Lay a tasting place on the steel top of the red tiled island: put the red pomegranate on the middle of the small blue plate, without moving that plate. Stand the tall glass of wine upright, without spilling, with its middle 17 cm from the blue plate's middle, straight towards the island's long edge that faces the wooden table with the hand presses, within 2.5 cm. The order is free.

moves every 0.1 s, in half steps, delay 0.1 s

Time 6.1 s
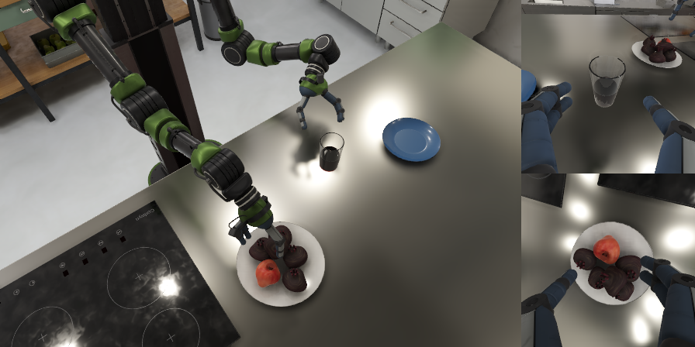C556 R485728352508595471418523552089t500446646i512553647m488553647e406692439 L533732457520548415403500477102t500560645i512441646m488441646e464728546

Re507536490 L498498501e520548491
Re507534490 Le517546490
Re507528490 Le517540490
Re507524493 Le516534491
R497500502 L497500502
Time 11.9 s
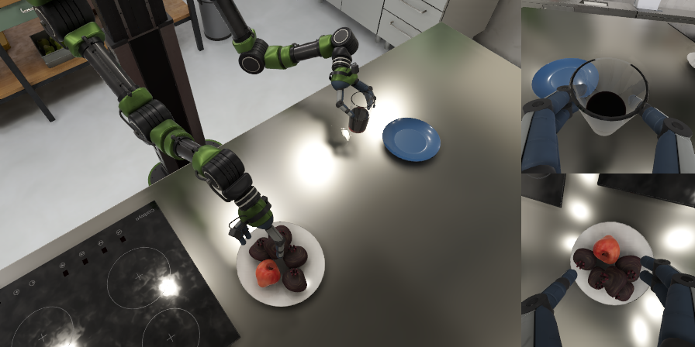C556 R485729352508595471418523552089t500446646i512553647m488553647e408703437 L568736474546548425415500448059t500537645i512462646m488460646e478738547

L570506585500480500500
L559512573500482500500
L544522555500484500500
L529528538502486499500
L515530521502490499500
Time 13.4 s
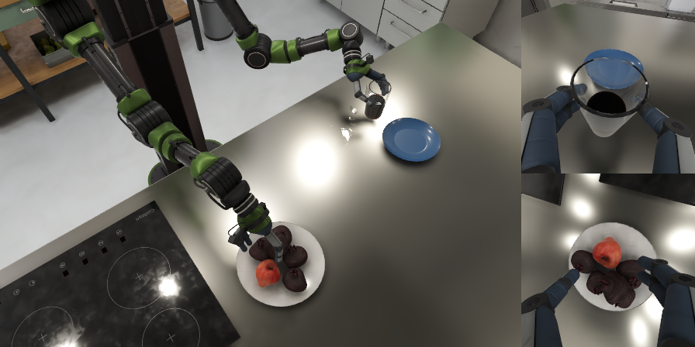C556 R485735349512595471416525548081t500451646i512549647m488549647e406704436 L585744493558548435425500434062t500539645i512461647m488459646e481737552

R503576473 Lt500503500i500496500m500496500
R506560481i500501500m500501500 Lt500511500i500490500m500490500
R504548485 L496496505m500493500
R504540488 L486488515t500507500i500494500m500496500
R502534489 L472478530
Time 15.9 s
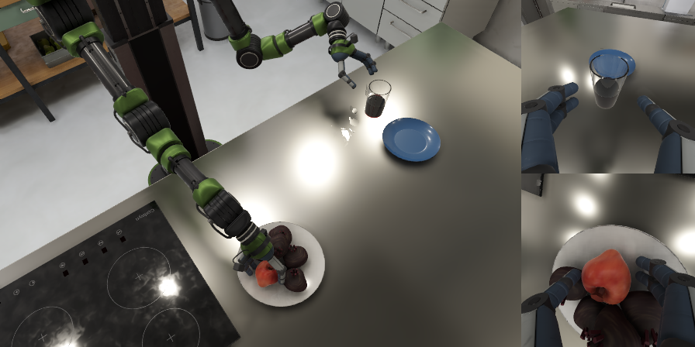C556 R486755342516594470415529545076t500453646i512546647m488546647e406699432 L572734507558548435425500433084t500551645i512450647m488450647e473741556

Rt500499500i500495500m500495500
Ri500495500m500495500
Rt500499500i500495500m500495500
Ri500495500m500495500
Ri500495500m500495500
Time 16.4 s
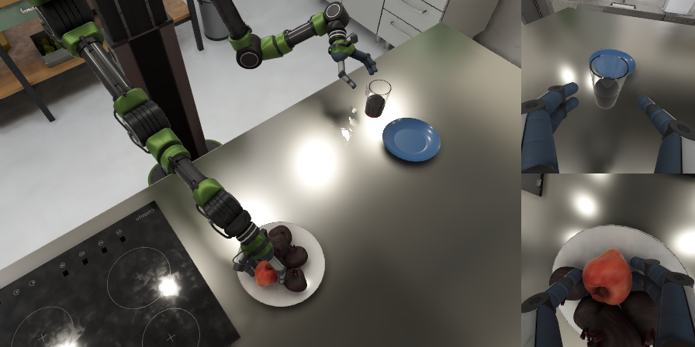C556 R486755342516594470415529545068t500453646i512538647m488538647e406699432 L572734507558548435425500434084t500551645i512450647m488450647e473741556

Ri500495500m500495500
Ri500495500m500499500
Ri500495500m500501500
Ri500495500
Rt500505500i500497500m500496500
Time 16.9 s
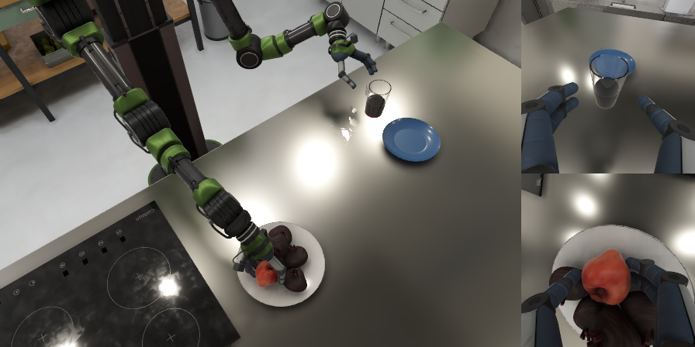C556 R486755342516594470415529545064t500452646i512532647m488535647e406699432 L572734507558548435425500434084t500551645i512450647m488450647e473741556

Rt500514499i500492498m500489498
Rt500523497i500486496m500483497
Rt500523496i500483495m500483496
R494492499t500524496i500482495m500481496
R492482496
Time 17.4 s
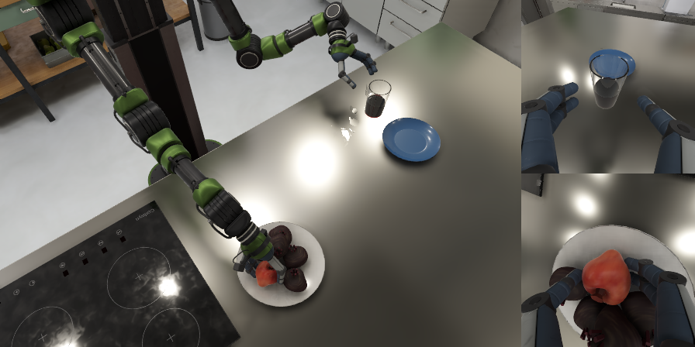C556 R486755342516594470415529545058t500456645i512530646m488533646e406699432 L572734507558548435425500433084t500551645i512450647m488450647e473741556

R491470491
R491460487
R491452484
R491444480
R489438478
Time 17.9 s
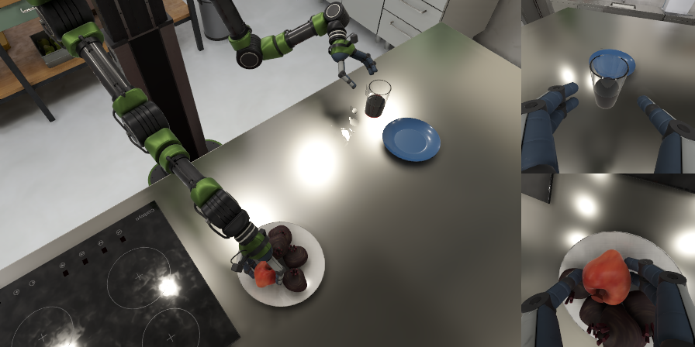C556 R486751340516594470415529545058t500456645i512530646m488533646e406698431 L572734507558548435425500434084t500551645i512450647m488450647e473741556

R489430474
R489440478
R491458484
hold
hold
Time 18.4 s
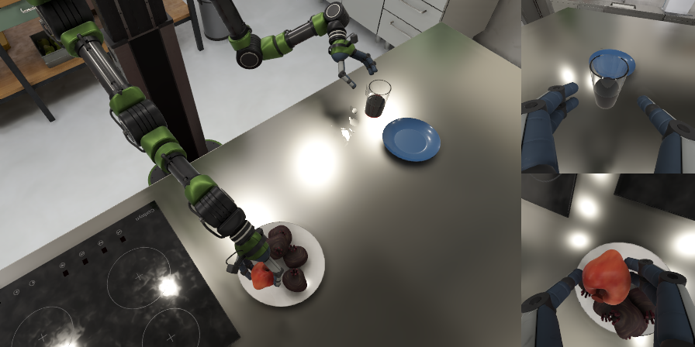C556 R484739335516594470415529545058t500456645i512530646m488533646e406693428 L572734507558548435425500434084t500551645i512450647m488450647e473741556

hold
hold
R509476520491482501500 L470496489499506491500
R525458539483466500500 L444496473496512483500
R546444561473448500500 L418498453494520475500
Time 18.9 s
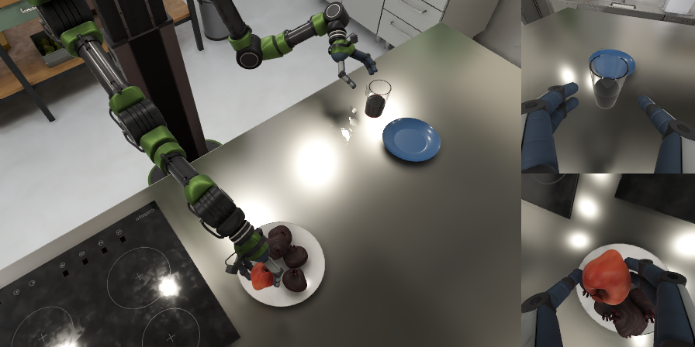C556 R484739335516594470415529544058t500456645i512530646m488533646e406693428 L572734506558548434425500434084t500551645i512450647m488450647e473741556

R556442575468438500500 L408498436494524467500
R567450587467432499500 L410504422493528463500
R573460595467430499500 L418510409492530461500
R577476602468430496500 L429516401493532463500
R578488609468430496500 L437516395493534463500
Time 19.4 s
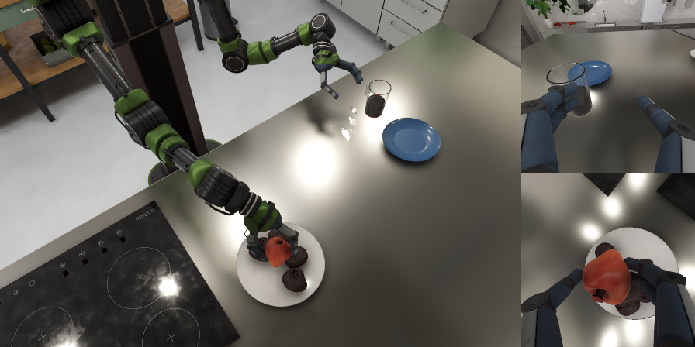C556 R496729349530587461406533501058t500456645i512530646m488533646e406702435 L556734494556533424417515446084t500551645i512450647m488450647e459744555

R576498613469428495500 L444518390494534465500
R572508615470428492500 L449518387493534466500
R567516619470428492500 L455516385494534467500
R564524621470428489500 L458514383494536467500
R560528622470428489500 L461512383494536467500
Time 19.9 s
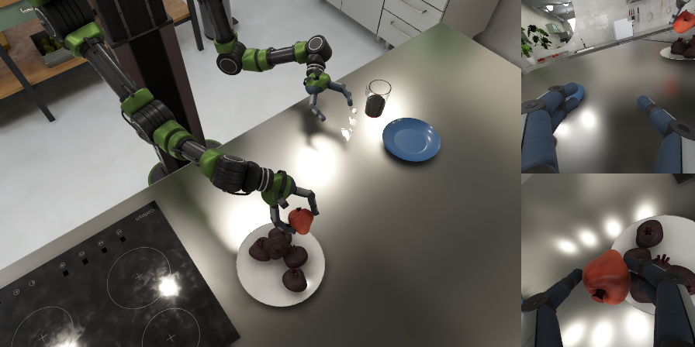C556 R512729371551577463418530451058t500456645i512530646m488533646e407708442 L545738472543517411413533464084t500551645i512450647m488450647e457744553

R557532621470428489500 L463510382494536467500
R554532621469430488500 L464508381492538469500
R551532621471430486500t500522496i500484496m500479495 L466506379492540469500
R550530619470430485500 L470502379491542467500
R548524616470430485500 L477500381491542467500
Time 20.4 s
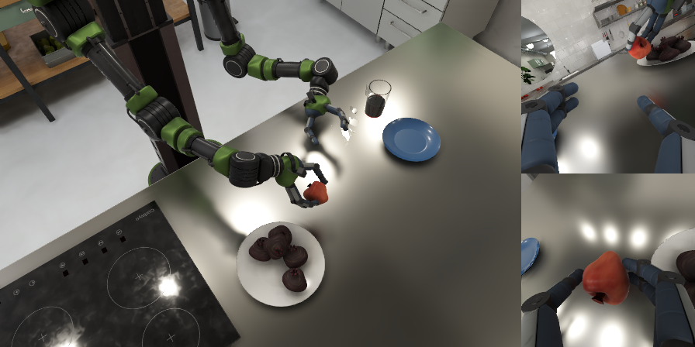C556 R525736397573565479458519411054t500459645i512527646m488532646e411710448 L537740445519505402416553486084t500551645i512450647m488450647e468741543

R545516605470434485500 L483498390493536473500
R539508593474442487500 L489498398496526481500
R526502565483458490500 L492498413499516488500
R511498536 L494496426
L495496437
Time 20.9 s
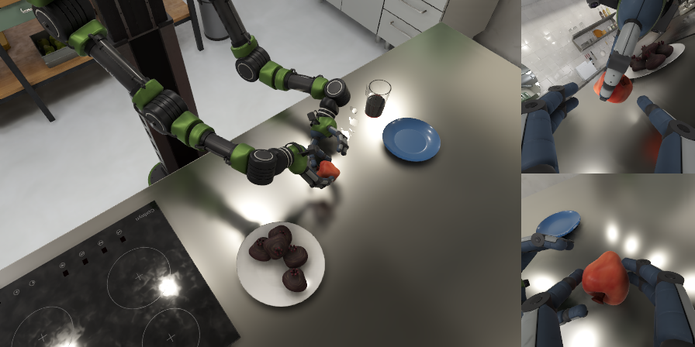C556 R534739415583556499496504400054t500459645i512527646m488532646e417704448 L535740425500499400424565500084t500551645i512450647m488450647e479735531

L496496449
L496498466
L497498482
hold
hold
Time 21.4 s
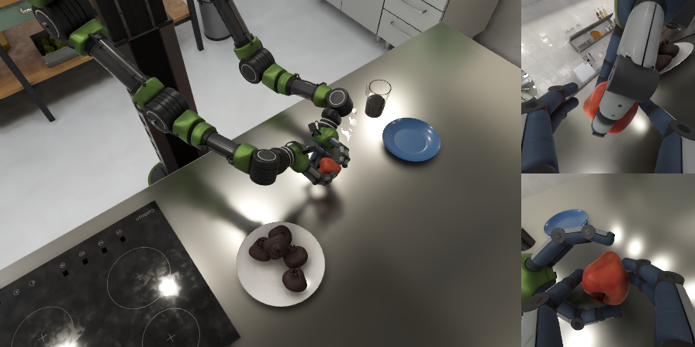C556 R535739416583556501499504400054t500459645i512527646m488532646e417703448 L534740417499500400424565501084t500551645i512450647m488450647e481733527

hold
hold
hold
L496496501t500499501
R496496501
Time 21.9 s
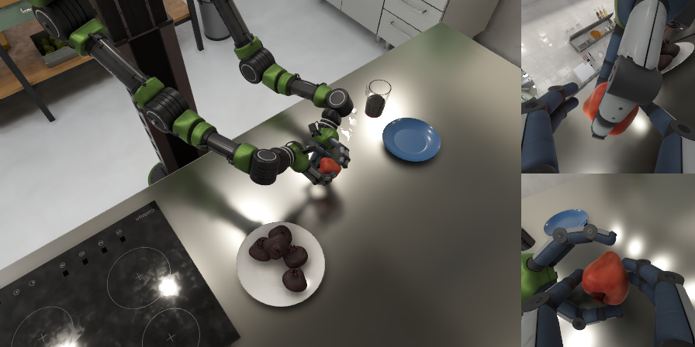C556 R535739416583556501499504400054t500459645i512527646m488532646e417703448 L534740416499500400424565501085t500552645i512450647m488450647e481733527

hold
R496496501
hold
hold
R496496501499500498500 Lt500501500i500504500m500504500
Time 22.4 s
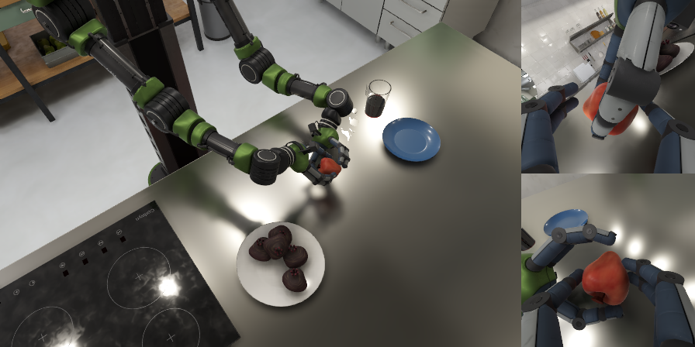C556 R535739416583556501499504400054t500459645i512527646m488532646e417703448 L534740416499500400424565501084t500551646i512450647m488450647e481733527

Lm500505500
Lt500501499i500505500m500505500
Lt500501499i500505500m500505500
Li500505500m500505500
Lt500501500i500505500m500505500
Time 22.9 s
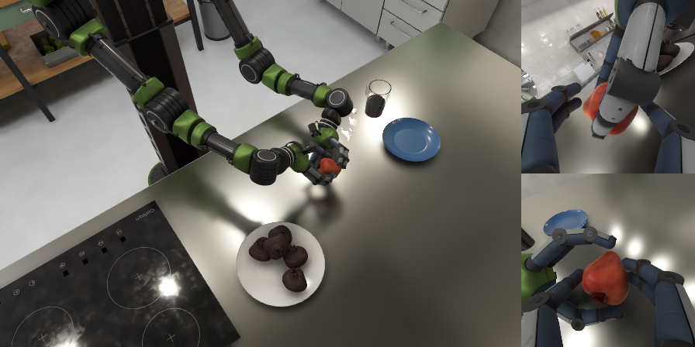C556 R535739416583556501499503400054t500459645i512527646m488532646e417703448 L534740416499500400424565501080t500553645i512456647m488456646e481733527

Li500505500m500505500
Li500505500m500501500
Li500505500m500499500
Li500505500m500499500
Li500505500
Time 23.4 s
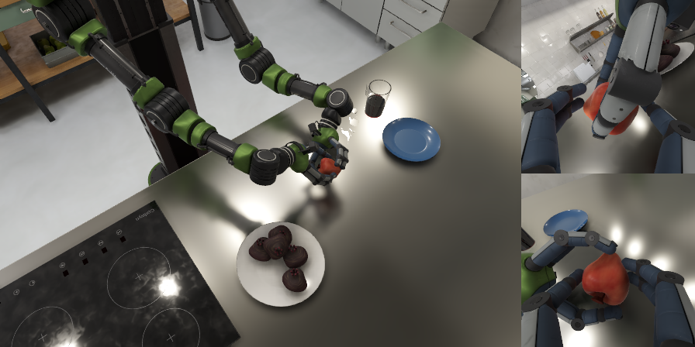C556 R535739416583556501499503400054t500459645i512527646m488532646e417703448 L534740416499500400424565501076t500553645i512462647m488458647e481733527

Li500505500
Li500505500
Li500505500
Li500506500
Li500506500
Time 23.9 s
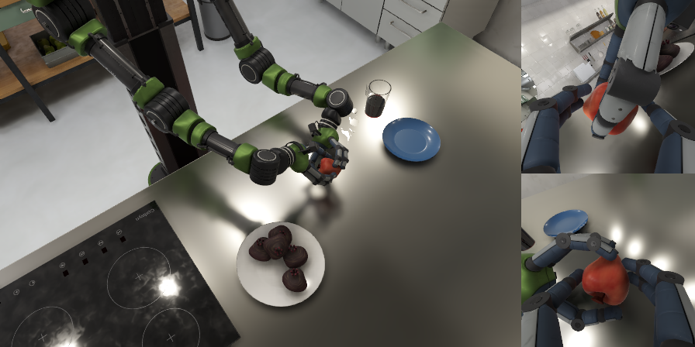C556 R535739416583556501499503400054t500459645i512527646m488532646e417703448 L534740416499500400424565501073t500553645i512470647m488457647e481733527

Li500506500
Lt500497500i500502499m500502500
Lt500490501i500506498m500507500
Lt500482499i500512496m500513498
Lt500477498i500517495m500518498
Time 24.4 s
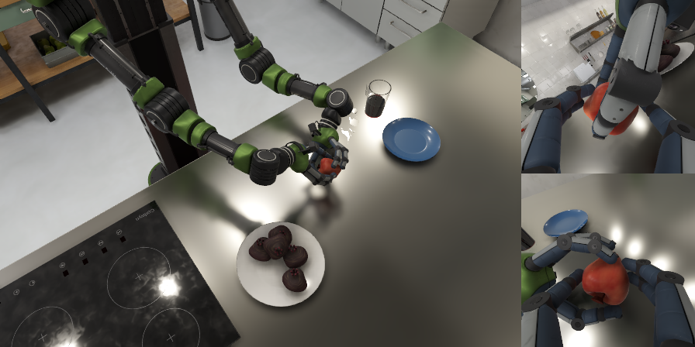C556 R535739416583556501499503400054t500459645i512527646m488532646e417703448 L534740416499500400424565501068t500551646i512474647m488459647e481733527

hold
Ri500485497m500478494 Lt500477497i500520494m500520497
Lt500477497m500521496
Lm500520497
hold
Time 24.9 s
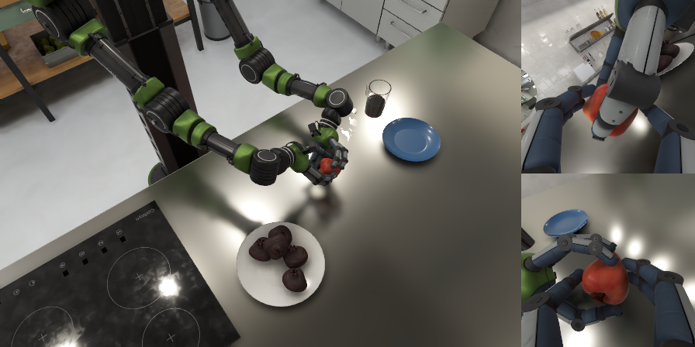C556 R535739416583555501499503400054t500459645i512527646m488532647e417703448 L534740416499500400424565501062t500547645i512476646m488460646e481733527

hold
R496496501t500511499i500492499m500489498
Rt500501500i500499500m500499500
Rt500499500i500501500m500501500
Rt500493500i500508500m500507500 Lt500481496i500515497m500517497
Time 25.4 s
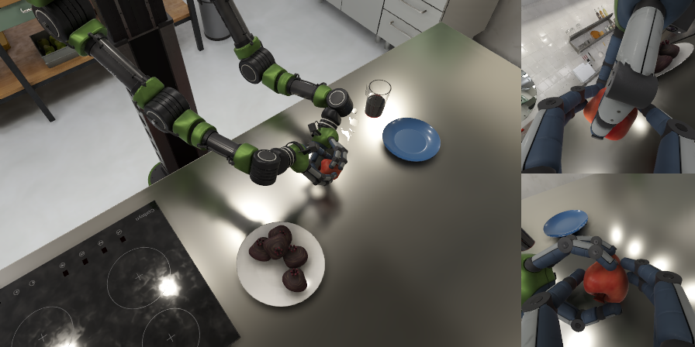C556 R535739416583555501499503400049t500462645i512524646m488531646e417703448 L534740416499500400424565501041t500536644i512486643m488470645e481733527

Rt500486500i500522500m500517500 Lt500486497i500513499m500514498
Rt500489500i500521500m500515500 Lt500504503i500491506m500497503
Rt500495501 Lt500503505i500494506m500498504
Rt500501501 Lt500503504i500497504m500499503
Lt500498501i500502501
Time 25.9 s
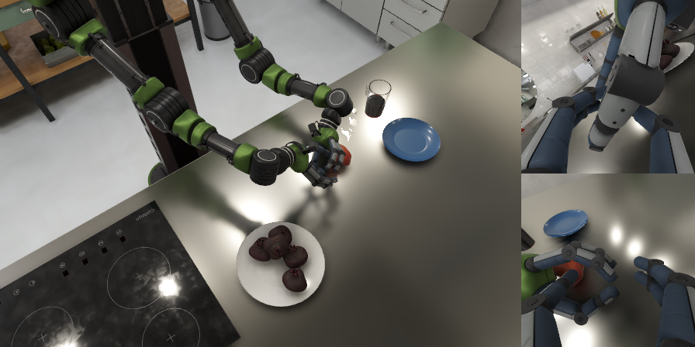C556 R535739416583555501499503400081t500448645i512546647m488546647e417703448 L534740416499500400424565501019t500523644i512492645m488482646e481733527

Rt500502500 Lt500495500i500504500m500505500
Lt500495500i500502500m500505500
Lt500495500m500505500
Lt500495500m500505500
Lt500495500m500505500
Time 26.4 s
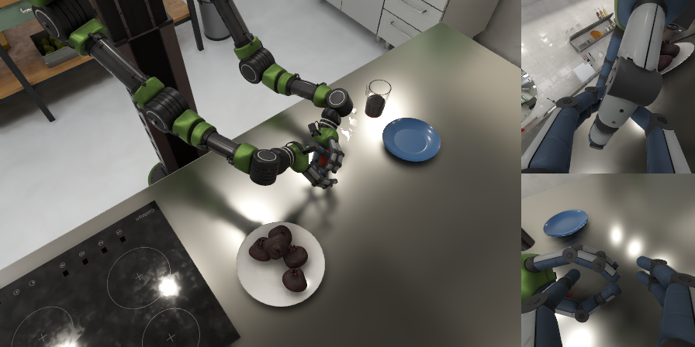C556 R535739416583556501499503400080t500451646i512548646m488547647e417703448 L534740416499500400424565501009t500518645i512496647m488488647e481733527

Lt500495500m500505500
Lt500495500m500505500
Lt500495500
Lt500495500
Lt500495500
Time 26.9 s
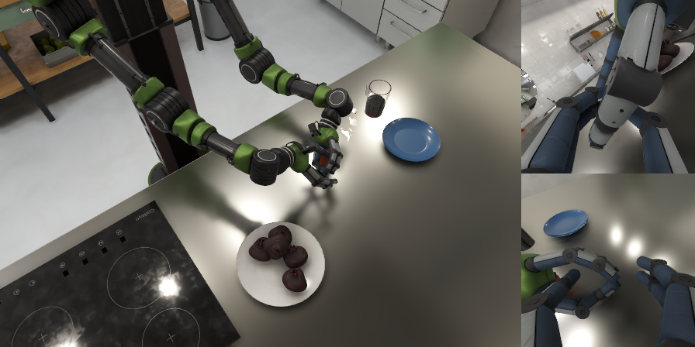C556 R535739416583556501499503400080t500451646i512548646m488547647e417703448 L534740416499500400424565501000t500510645i512496647m488495647e481733527

Lt500494497i500506498m500506498
Lt500487492i500512494m500512494
Lt500484491i500514493m500514493
Lt500490495i500508496m500508496
Lt500498499i500502499m500502499
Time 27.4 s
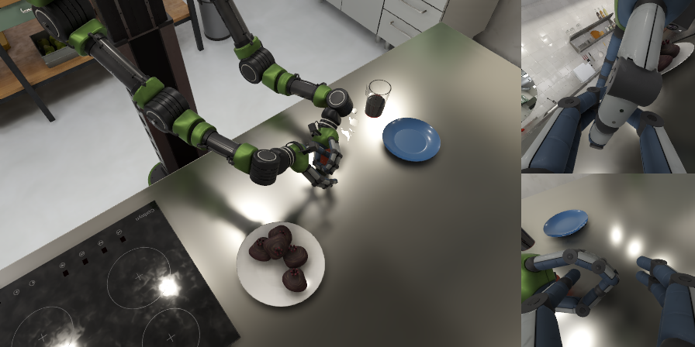C556 R535739416583556501499503400080t500451646i512548646m488547647e417703448 L534740416499500400424565501000t500504643i512499645m488499645e481733527

Lt500502501i500499500m500499500
hold
hold
hold
Li500501500
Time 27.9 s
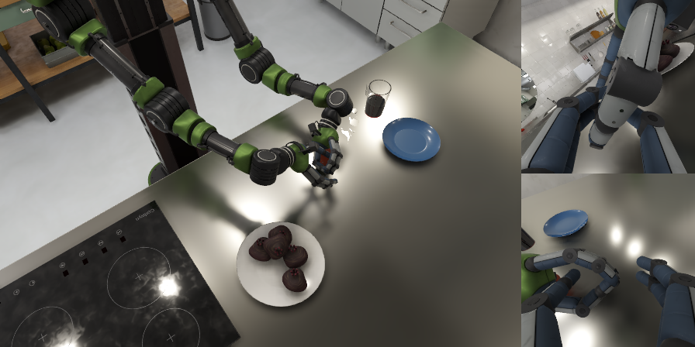C556 R535739416583556501499503400080t500451646i512548646m488547647e417703448 L534740416499500400424565501000t500506644i512497646m488497646e481733527

Lm500501500
Lt500499500
R478486501 Lt500506502i500494502m500494502
R457470501 Lt500526504i500476504m500476504
R428454499 Lt500540502i500462502m500462502
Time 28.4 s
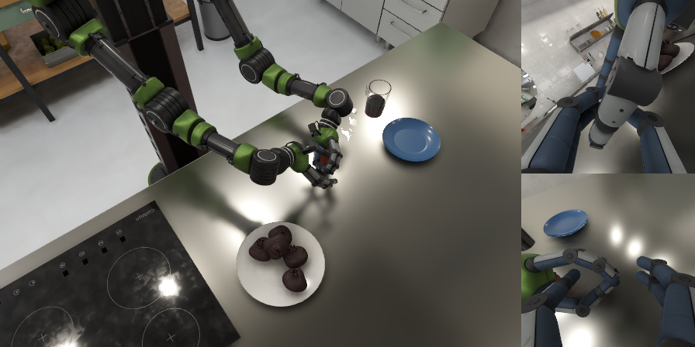C556 R535739416583555501499503400080t500451646i512548646m488547647e417703448 L534740416499500400424565501000t500507645i512496646m488496646e481733527

R407440500 Lt500539499i500461499m500461499
R392430500 L499486513502496503500t500526497i500470497m500470497
R382424500 L502472530503492508500t500513498
R385424501 L502466545510482517500
R392428500 L498472553516470530500
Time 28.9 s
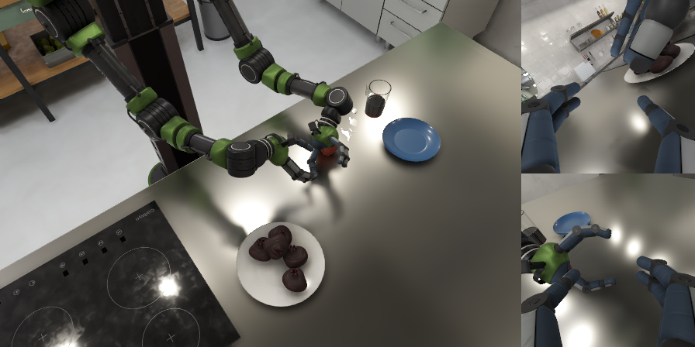C556 R516726415583555501499503400080t500451646i512548646m488547647e403719451 L535738419501501400423563499087t500553645i512449647m488449647e479734529

R418446502 L496482560522460541500
R450468502 L491490567526454547500i500499500
L488494577528452549500
L486498584528454549500
L486498591529454551500
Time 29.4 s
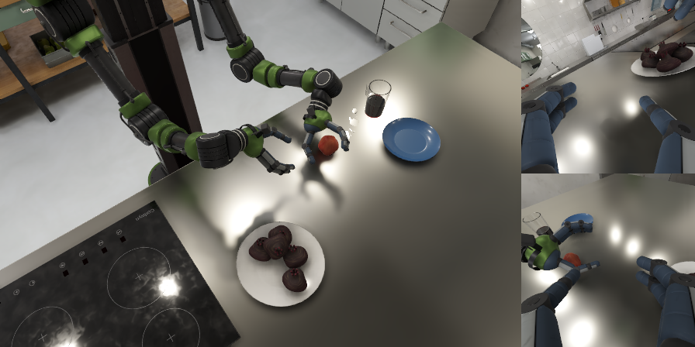C556 R503718416583555501499503400080t500451646i512548646m488547647e399722452 L535736429523518404411544487090t500554645i512447647m488448647e471739536

L485500596530454550500
L485498599530454550500
L485498599532454548500
L486498594532454548500
L487496588533454550500
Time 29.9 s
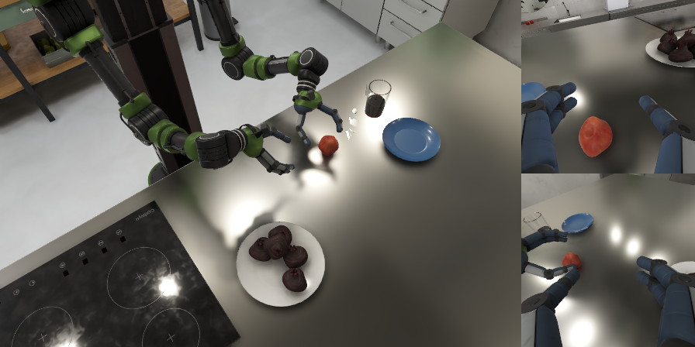C556 R503718416583555501499503400080t500451646i512548646m488547647e399722451 L533736448540547421408518465090t500554645i512447647m488448647e462743544

L488498580534456547500
L488496570531460544500
L490498549525470531500
L494498529
hold
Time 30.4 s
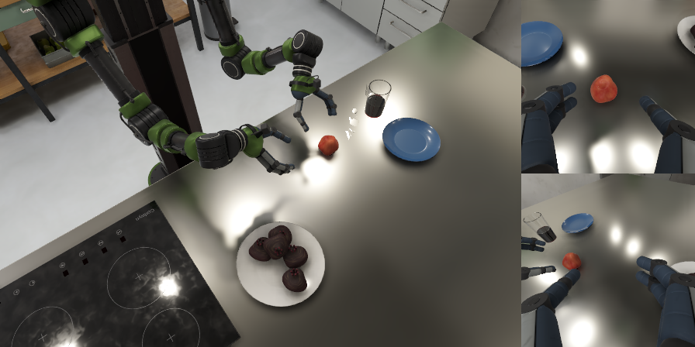C556 R503718415583555501499503400080t500451646i512548646m488547647e399722451 L531737464540574446419501442090t500554645i512447647m488448647e463743544

hold
hold
hold
hold
hold
